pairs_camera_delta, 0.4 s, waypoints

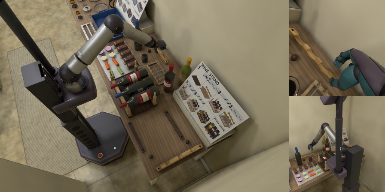R 117 -359 1469, 11 44 89, 70 -67 25, 38, tips 15 21 125, 23 74 125, 6 73 126, -10 40 66, -21 39 59. Base. Camera 1255, -2 -49 -87

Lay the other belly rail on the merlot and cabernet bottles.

position x=+16 y=-43 z=+91 rotation rx=-1.7 ry=+4.2 rz=+19.0 grip=-1 thumb thumb_x=+0 thumb_y=+0 thumb_z=+0 index index_x=+0 index_y=+0 index_z=+0 middle middle_x=+0 middle_y=+0 middle_z=+0 ring ring_x=+0 ring_y=+0 ring_z=+0 little little_x=+0 little_y=+0 little_z=+0 | base forward=+0 left=+0 turn_left=+0.0
